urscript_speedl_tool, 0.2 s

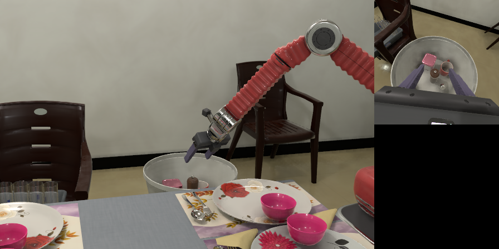R 56 615 1582, -33 74 59, 88 1 48, 82. Camera 1378, 1 29 96, 100 -3 0

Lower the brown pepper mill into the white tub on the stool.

speedl(in_tool([0.037, 0.003, -0.111, 0.00, 0.00, 0.00]), a=5)
rq_move(92)
